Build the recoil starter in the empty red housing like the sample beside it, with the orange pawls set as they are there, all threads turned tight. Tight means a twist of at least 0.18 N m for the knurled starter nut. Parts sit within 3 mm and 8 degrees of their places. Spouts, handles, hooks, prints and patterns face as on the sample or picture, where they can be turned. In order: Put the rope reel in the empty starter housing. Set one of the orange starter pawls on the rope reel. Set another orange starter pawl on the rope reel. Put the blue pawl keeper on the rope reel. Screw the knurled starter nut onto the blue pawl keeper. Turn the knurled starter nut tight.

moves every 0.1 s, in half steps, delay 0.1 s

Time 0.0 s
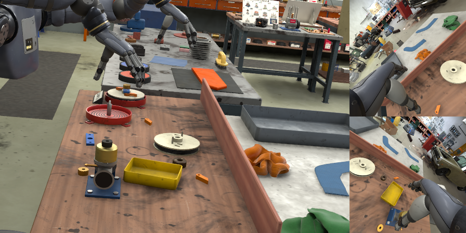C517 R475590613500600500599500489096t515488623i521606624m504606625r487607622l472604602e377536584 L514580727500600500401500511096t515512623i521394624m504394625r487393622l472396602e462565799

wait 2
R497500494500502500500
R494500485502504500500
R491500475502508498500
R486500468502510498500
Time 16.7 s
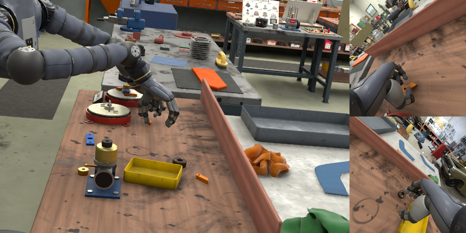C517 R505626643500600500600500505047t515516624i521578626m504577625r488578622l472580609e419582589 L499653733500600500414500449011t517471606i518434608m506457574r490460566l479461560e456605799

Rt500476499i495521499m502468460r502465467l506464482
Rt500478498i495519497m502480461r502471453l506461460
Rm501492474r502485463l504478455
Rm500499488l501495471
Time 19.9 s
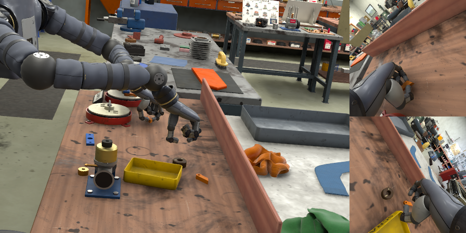C517 R528639626509598482589500546018t517523606i517567608m506544574r490540566l478539559e428587597 L499654733500600500413500451003t517467606i518441608m506456567r490460560l479460554e456605799

R548528462489472493500t500503500 L471436508500536500500m500500497r500499497l500499498e496462545
R546528464489474491500t500505500i500499500l500500501 L451440512500560500500
R540526467489476491500t500501499i500497499m499500500 L442456517500574500500
R537526471491478493500t500504498i501495498m499500498r500500498l501500499 L438472518500580500500m500499498r499499499l500499499
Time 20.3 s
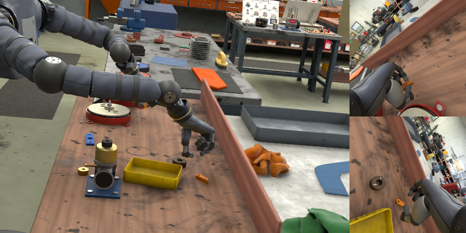C517 R538645617518596477578500562013t517527607i517565608m507544574r490540566l478539560e434590605 L490642736500600500401500488003t518467606i518441608m506456564r491459557l479459552e452597813

R529526476493482493500t500500499i500499500m499500500r500500501l501500500 L438482518500580500500
R524526481493486495500t501501501i500502501m500500501r500500501 L438488516500580502500e440462584
R514524486496492497500t500500501 L436492516498582502500r500498499e435460575
R507520493498496498500 L436494516498582502500e434464567
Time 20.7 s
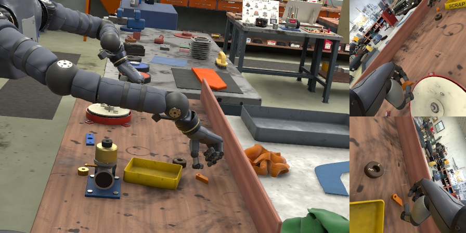C517 R544651613523594476571500570011t517528606i518565608m506544574r490540566l479539560e440593613 L476639739500600501412500547003t518467606i518441608m506455563r490458556l478458551e439590830

R503514496 L436494518498582500500e437464556
R502510498 L438494516498580500500
R500506500 L441496515500578502500
L445500515500574502500
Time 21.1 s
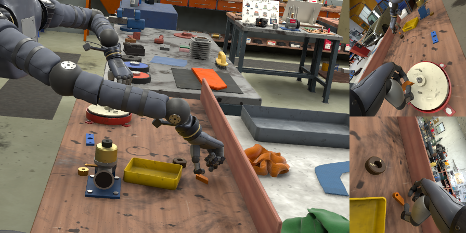C517 R544653613524594476571500571011t517528606i518566608m506544575r490540566l479539560e441594615 L462638743501600501454500589003t518467606i518441608m506455563r490457556l478458551e427583840

L453506512498562502500
L463512509498548502500
L481518506500528500500
L494520503500512500500
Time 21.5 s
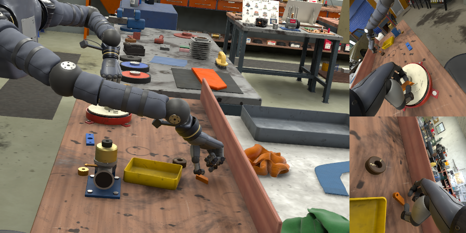C517 R544653613524594476571500571011t517528606i518566608m506544575r490540566l479539560e441594615 L455640745501600500488500599003t518467606i518441608m506455563r490457556l478458551e424583842

L498514500
hold
hold
hold
R500504500 L498502500500500498500
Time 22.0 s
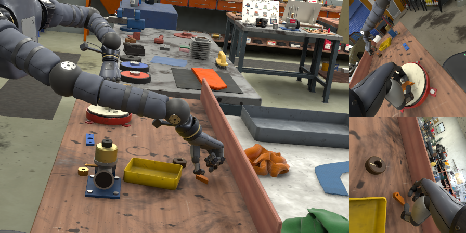C517 R544653613524594476571500571011t517528606i518566608m506544575r490540566l479539560e441594615 L454642745500600500490500599003t518467606i518441608m506455563r490457556l478458551e424583842

R502512498 L498504500501500496500
R502520498 L498510500501500492500
R500524500 L496514501501502492500
R500522500 L498518500501502494500
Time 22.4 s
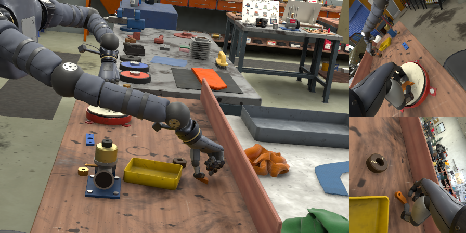C517 R544657612524594476571500570011t517528606i518566608m506544575r490540566l479539560e442596617 L454644745505600501490500600003t518467606i518441608m506455563r490457556l478458551e423584842

R500516500 L500520500
L500520500
L500520500
L500514500
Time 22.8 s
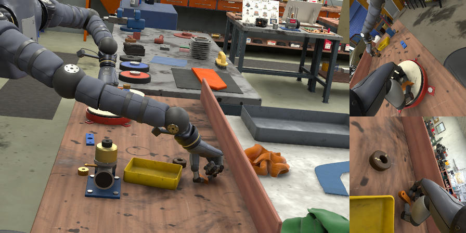C517 R544659612524594476571500571011t517528606i518566608m506544575r490540566l479539560e442596619 L454648745506600501491500600003t518467606i518441608m506455563r490457556l478458551e424585842

L498508500
hold
L500502500
hold
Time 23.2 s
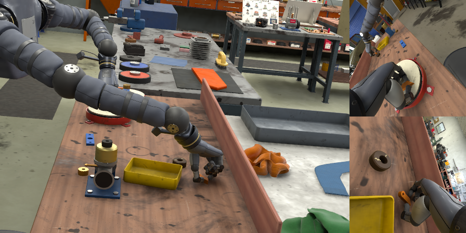C517 R544659612524594476571500571011t517528606i518566608m506544575r490540566l479539560e442596618 L454649745506600501491500600003t518467606i518441608m506455563r490457556l478458551e424586842

hold
Rt500504500i500496500 L500500500t500495498i501506497
Rt500505500i500495500 L500498500t500498499i500502499
Ri500495500 Lt500501500i500499500
Ri501495500 Lt500503501i500498500
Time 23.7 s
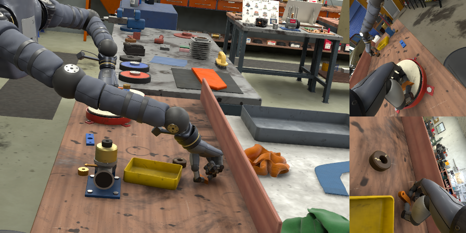C517 R544659612524594476571500571006t517532606i518562608m506544575r490540566l479539560e442596618 L454649745506600501491500600003t518467606i518441608m506455563r490457556l478458551e424586842

Ri501494500 Lt500504501i500497500
Rt500498499i500498498m500500499 L500498500t500505500i500496500
Rt501502498i501497497m500500497r500500498l500500498 L500494500t500505499i499493499m500501505r500502504l500501501
Rt501506497i501495496r500500497 L500490500t500503499i499495499m500500506r500501503l501502506
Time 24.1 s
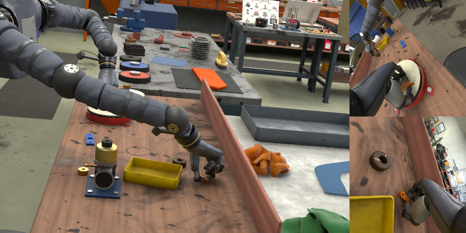C517 R544659613524594476571500571005t517531606i518559608m506544574r490540566l479539560e442596618 L454649745506600501491500600010t518472607i518437608m506456563r490457556l478458551e424586842

Rt501507497m500500497l500500497 L498482500m500499507r500502507l500501504
Rt501507497i501493497m500500497r500500497 L498474500m500500506r500500504l500501503
R500490500i501492497m500500497r500500497l501500498 L504464498m500501505r500500504l500500502
R498476502m500500497r500500497l501501498 L511458495r500500502
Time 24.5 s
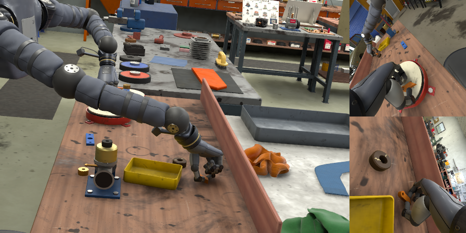C517 R544659612524594476571500570003t518533605i518559608m506544570r490540562l479539557e442596618 L454644745506600501491500600014t518474606i517432608m506456572r490459562l478460556e424584842

R490460515500496498500m500500497r500500497l501501498 L525456489m500500502r500500502
R478452535500492500500e464480442 L538456483500500502500r500500502l500500502
R457456562500486500500m500500497r500501497l500500498 L551460475r500500502e545490474
R442464586500480500500 L563466470498500502500r500501501e552492465
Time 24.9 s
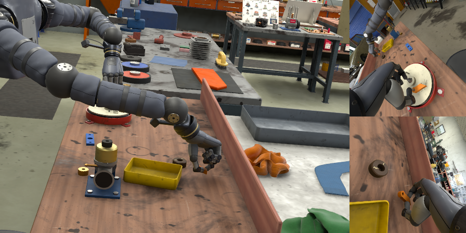C517 R541650618525594476568500573003t518533606i518559608m506544567r491540559l479540554e435593607 L460635742506600501491500600014t518474606i517432608m506456574r490459565l478460558e430582839

R434476601500478500500m500500497l500500498 L569476469l501500501e553498459
R431484608502476502500 L569482469500500502500e551500459
R429488610502474502500m500501498r499501499l500501499 L570486467l501501501e553500453
R429490610500474502500 L570490467500498502500e549502454
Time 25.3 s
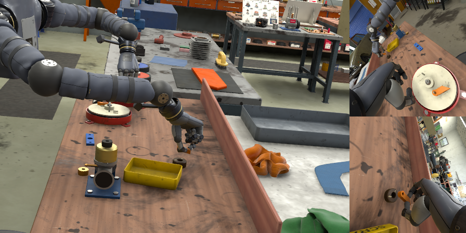C517 R527645640529594481555500584003t518534606i518559608m506544563r491541557l479540552e428591598 L475630735504600501491500600014t518474606i517432608m506456574r490460566l479460559e442582830

R431490609500476502500 L570492467e545500454
R431490609502476500500r500501499l500501499 L570492467498500502500
R431488609502474500500 L572492467
R431490608500474502500 L571492469500500500500
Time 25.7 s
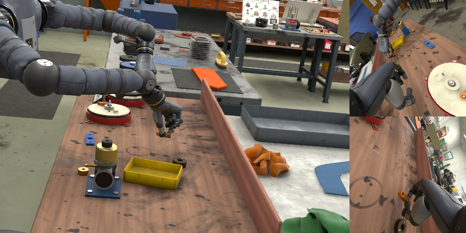C517 R511643664532594487538500592003t518534606i518559608m506545563r490542556l478542551e427591598 L491628728501600500490500600014t518474606i517432608m506456574r490460566l479461560e451582819

R431490608500476502500 L567494469500500500500
R431490609500476500500 L561494472
R431490608500476500500e528500529 L551494475500500500500
R429490608500476502500 L544494480
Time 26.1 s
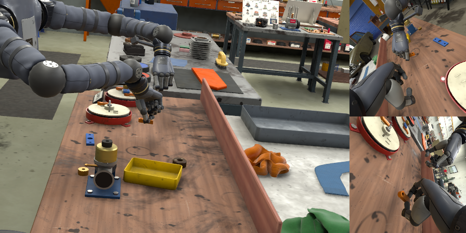C517 R496641687534594492521500598003t518534606i518559608m506545563r490542556l478542551e432592603 L505626721501600500491500600014t518474606i517432608m506456574r490460566l479461560e458583807

R431488608502476502500 L534496484500500500500
R431490608502476500500 L527498487
R433490605500476500500 L517498492
R436492599500476500500 L512498497500500500500
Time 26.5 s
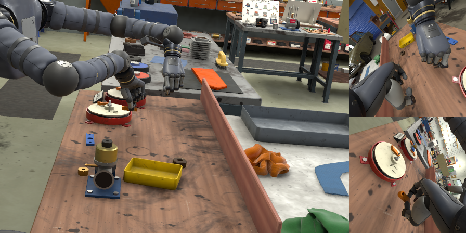C517 R481639711535594499503500600003t518534606i518559608m506545563r490542556l478542551e441594614 L512626718500600500491500600014t518474606i517432608m506456574r490460566l479461560e461583801

R446500583500480500500
R458510564500486500500
R476516535500492500500
R492518513e503506510
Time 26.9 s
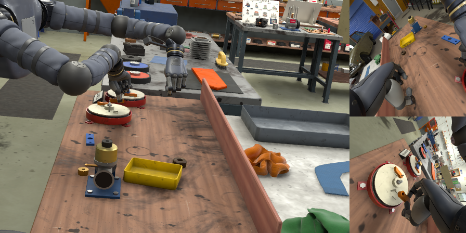C517 R470639727535594503490501599003t518534606i518559608m506545563r490542556l478542551e445596624 L513626718500600500491500600014t518474606i517432608m506456574r490460566l479461560e461583801

R498514502e500502500
hold
R500502500 L500500500
hold
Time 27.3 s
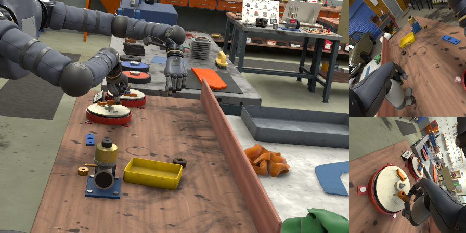C517 R470642728535594503489500599003t518534606i518559608m506545563r490542556l478542551e445596625 L513626718500600500491500600014t518474606i517432608m506456574r490460566l479461560e461583801

hold
hold
R500502500500502502500
R500508500501504504500
R502516500501504504500
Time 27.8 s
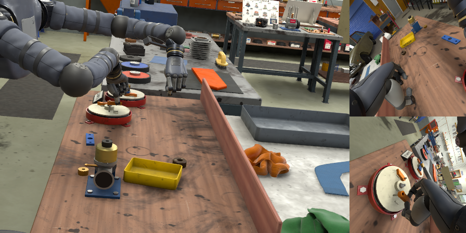C517 R470643728533594503491500600003t518534606i518559608m506545563r490542556l478542551e445597625 L513626718500600500491500600014t518474606i517432608m506456574r490460566l479461560e461583801

R502522500
R500524500
R498524500
R498518500t500506497i502492495r500501500
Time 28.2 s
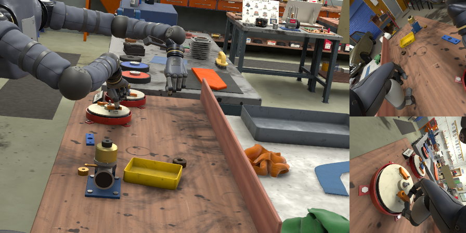C517 R470648728532595503491500600003t518534606i518559608m506545563r490542556l478542551e444600625 L513626718500600500491500600014t518474606i517432608m506456574r490460566l479461560e461583801

R500512500
R500506500
hold
hold
Rt500503499i500496498 Lt499503500i500497500
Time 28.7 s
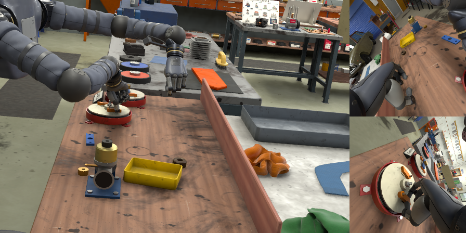C517 R470649728533594503491500600003t518534606i519559608m506545563r490543556l478542551e444601625 L513626718500600500491500600014t518474606i517432608m506456574r490460566l479461560e461583801

R500500500t500501500i500499500
Rt500498500i500501500
R500500500t500496501i500503500
Rt500496500i500504500
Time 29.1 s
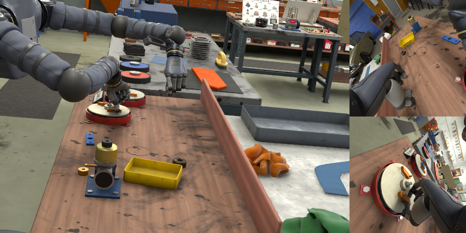C517 R470649728532595503491500600005t518532606i519560608m506545563r490543556l478542551e444601625 L513626718500600500491500600019t517477606i517429608m506456574r490460566l479461560e461583801

R500498500t499493501i499508500m500499503r500499502l500499501
R500488498t500496500i499508500m500499507r500500504l501497503
R501476494500504502500m500498507r500499504l500499504
R507460479501518506500i499501500m500500506r500498506l500499503
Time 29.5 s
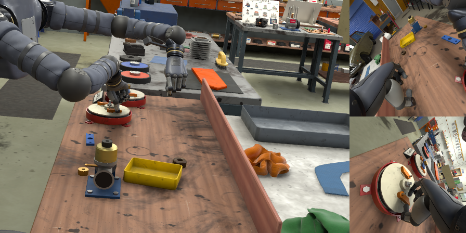C517 R470647728532595503492500600015t517526607i518568608m506543567r490542559l478540553e444599625 L513626718500600500491500600019t517477606i517429608m506456574r490460566l479461560e461583801

R517444460499534508500m500500505r500498505l500501504
R526432436502552512500r500499504l501499504
R532424419504566518500i500499500l501499504 L498500498500498500500
R535422407506574519500m500500501r500500502 L491502495500494500500
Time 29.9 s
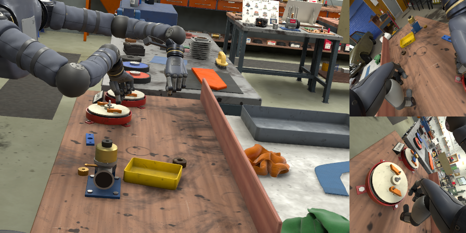C517 R474635717524597495522499598015t518526607i517568608m506543573r490540564l479540558e442594617 L513626718500600500490500600019t517477606i517429608m506456574r490460566l479461560e461583801

R538422402508578519500e477456448 L485508490500488502500e497494508
R538426402510580517500 L471514479501478504500e496490513
R537428407512576515500 L456520469499466504500
R530440420511564511500 L440528459499454504500
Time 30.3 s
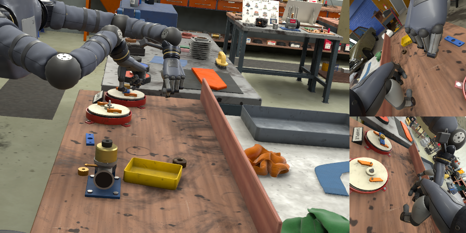C517 R482618696507600493572500569015t518526607i517568608m506543574r490540566l479539559e436585606 L509628714498600500478500597019t517477606i517429608m506456574r490460566l479461560e460582803

R522452437509550507500 L429534450499446504500e497510504
R515468458507534505500 L420536444497442506500e499540490
R511482472504520503500 L418538442495438507500e503554473
R506490487502510500500 L418540442495432505500e508554453
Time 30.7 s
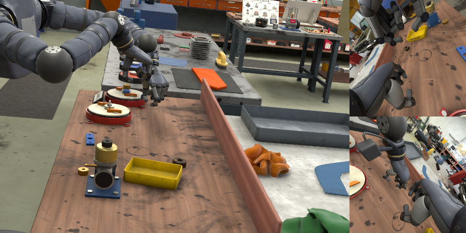C517 R486609684500600499591500541015t518526607i517568608m506543574r490540566l479539559e433582602 L492636703495600497441499581019t517477606i517429608m506456574r490460566l479461560e460588801

R501496496500504500500 L416540438495430505500
L411542437494428503500
L411542437494428503500
R500500500 L414540438492432503500
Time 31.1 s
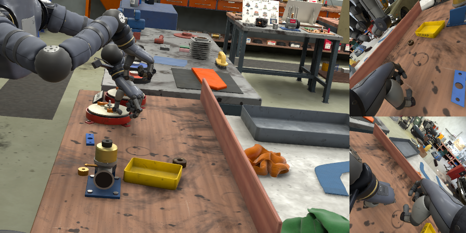C517 R487608683500600500592500538015t518526607i517568608m506543574r490540566l479539559e433582602 L474645690495599490409500541019t517477606i517429608m506456574r490460566l479461560e462602783

L418538442492436501500
L427534453494444501500e472554389
L441526461496454501500
L461518475498468498500
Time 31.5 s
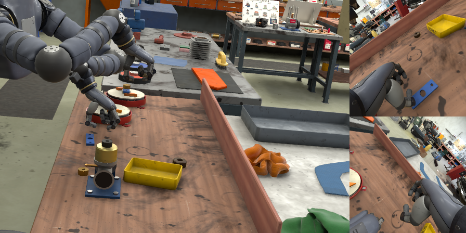C517 R487608683500600500592500539015t518526607i517568608m506543574r490540566l479539559e433582602 L457652678500599483400500497019t517477606i517429608m506456574r490460566l479461560e456615759

L478512485500482500500
L489506493500492500500
L496504497500496500500
L498502498
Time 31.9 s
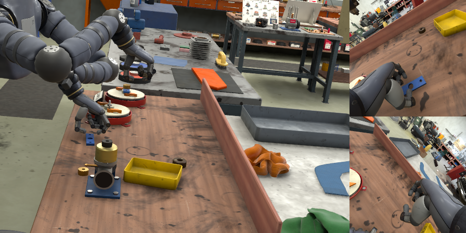C517 R487608683500600500592500539015t518526607i517568608m506543574r490540566l479539559e433582602 L453654675503598483401500484019t517477606i517429608m506456574r490460566l479461560e453617754

hold
hold
L498504500
L498510498
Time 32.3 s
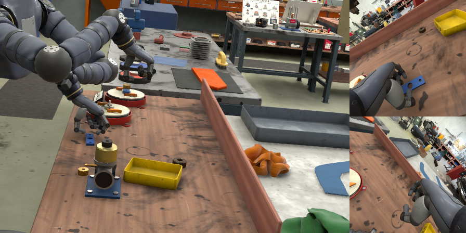C517 R487608683500600500592500539015t518526607i517568608m506543574r490540566l479539559e433582602 L452655674503598483401500484019t517477606i517429608m506456574r490460566l479461560e453618754

L498518498
L500522498500498500500
L500520500
L500514500
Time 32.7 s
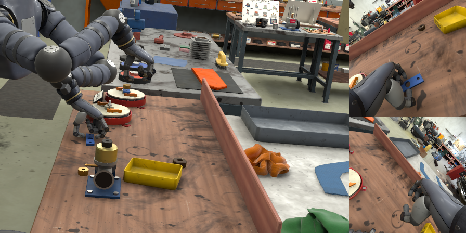C517 R487608683500600500592500539015t518526607i517568608m506543574r490540566l479539559e433582602 L452659674503599483401500483019t517477606i517429608m506456574r490460566l479461560e452620754

L500508500
hold
hold
Rt499496500i500504500 Lt500496500i500504500
Li500505500
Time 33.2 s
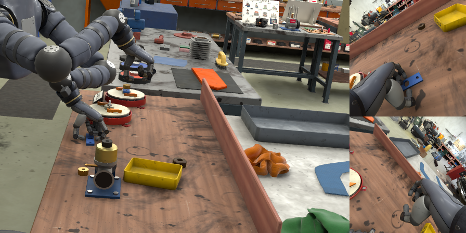C517 R487608683500600500592500539016t518525607i517568608m506543574r490540566l479539559e433582602 L452660674503599483401500483018t517476606i517430608m506456574r490460566l479461560e452620754

hold
Lt501497500i501505500
Li501505500
Lt500502500i500501500
Lt500499499i500502498m500500499r500500499l500500499
Lt500495498i501505497m500500497r500500497l500500497
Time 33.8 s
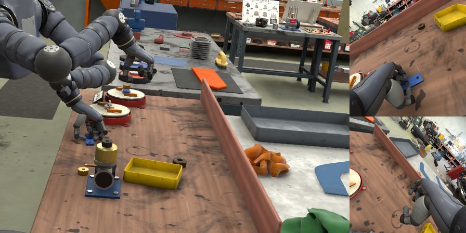C517 R487608683500600500592500539020t517522607i517572608m506543574r490540566l479539559e433582602 L452660674503599483401500483013t517474606i518435608m506456574r490460566l479461560e452620754

L500498500t500493498i501506497l501500497
R504500499 L500490500m500500497r500500497
R508500499 L500480500t500493498i501508497m500500497r500500497l501499497
R516500498500502500500 L500462500m500500497e509482495
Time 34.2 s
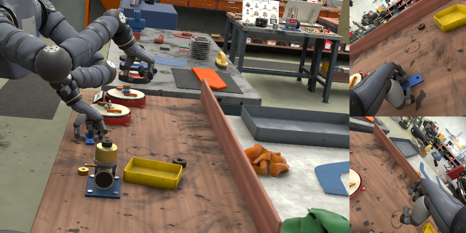C517 R487608683500600500592500539020t517522607i517572608m506543574r490540566l479539559e434582602 L452658674503599483401500483011t517472606i518435608m506456570r490460562l479461556e452619754

R522500499 L500444500i501509497m500500497r500500497l500500498e515474492
R530500498500502500500 L500422500m500500497r500500497l500500498e522458485
R540500495 L500404500e540420481
R548498494500504498500 L500392500m500500497r500499498l500499498e550380478
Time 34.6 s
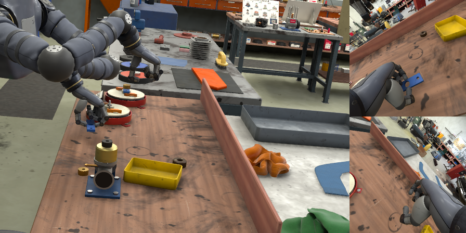C517 R494608682500600500593501537020t517522607i517572608m506543574r490540566l479539559e435582604 L452642674503598483401500483011t517472607i517436608m506456567r490460559l479460553e458609751

R550500494 L500388500e544364478
R548500494500504500500 L498390500e533368488
R542500497 L498398500m500499498r499499499l500499499e519376492
R534498498500502498500 L500416500e512386498
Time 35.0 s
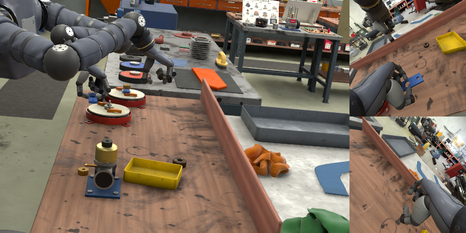C517 R505608681499600500594501535020t517522607i517572608m506543574r490540566l479539559e438581608 L452619674503598483401500483011t517472607i517436608m506456564r490459557l479459552e465581747

R526498497500502498500 L500434500e502402502
R518498498 L500454500r500499499l500499499e498432502
R510498499 L500472500e498464502
R504500499 L500488500e501484504
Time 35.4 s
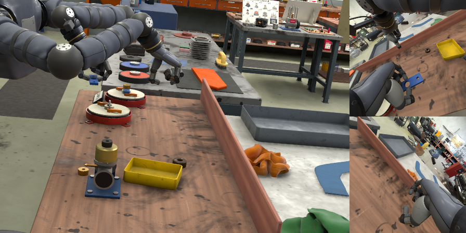C517 R509608680500600500594500534020t517522607i517572608m506543574r490540566l479539559e440581609 L452608674503599483401500483012t517472607i517436608m506455563r490458556l478458551e465565748

hold
hold
hold
B500500505
B500500519
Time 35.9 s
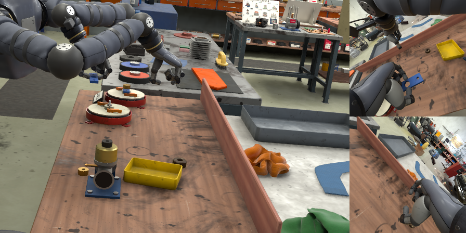C517 R509608680500600500594500534020t517522607i517572608m506543574r490540566l479539559e440581609 L452608674503598483401500483012t517472607i517436608m506455563r490458556l478458551e465564748

R501500504 B500500537
L501498506 B500500550
B500500551
L501498504 B500500541
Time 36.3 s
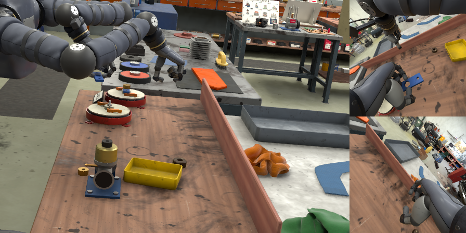C517 R512608698500600500589500545020t517522607i517572608m506543574r490540566l479539559e453581621 L456608685505599484404500472012t517472607i517436608m506455563r490458556l478458551e460565761

B500500522
hold
R499498492 L497500492
L499500496
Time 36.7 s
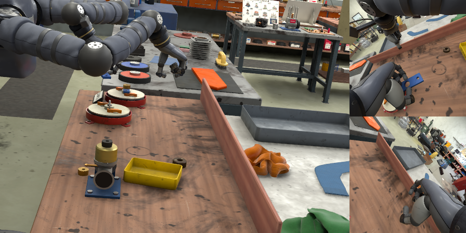C517 R513608707500600500587500550020t517522607i517572608m506543574r490540566l479539559e457581625 L458608691506598484406500466012t517472607i517436608m506455563r490458556l478458551e458565765

hold
hold
hold
hold
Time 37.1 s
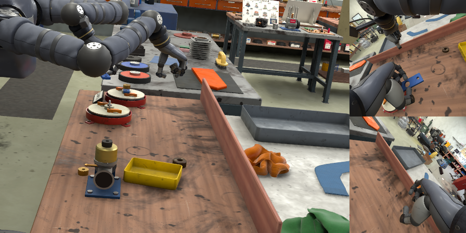C517 R513608706500600500587500550020t517522607i517572608m506543574r490540566l479539559e457581624 L458608690506598484406500467012t517472607i517436608m506455563r490458556l478458551e458565765

R500498498
R500490500 L500500502e501494506
R500476502 L501502506e499484506
R498454502 L500506512500502500500e500484514
